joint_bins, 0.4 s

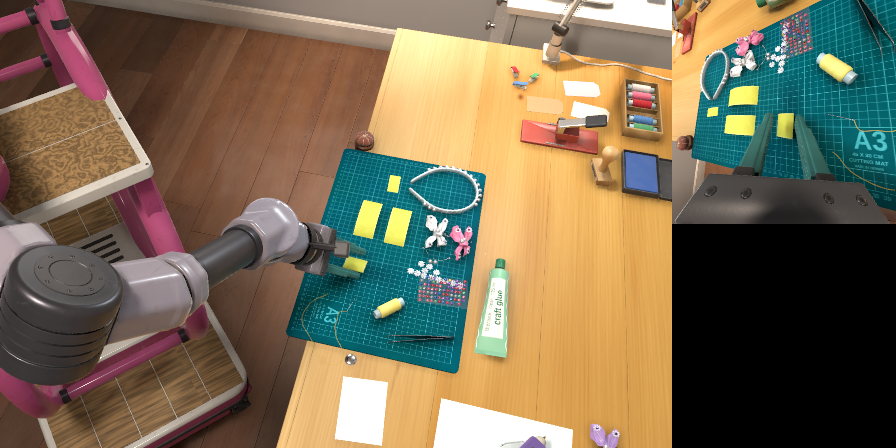R joints -9 86 54 111 -161 37 -62, 535 446 31, 8 65 -76, 57 -65 -50, 32. Camera 1060 73 1030, -50 31 -81, 52 85 1

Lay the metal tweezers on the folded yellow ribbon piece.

122 113 120 132 138 133 124 103
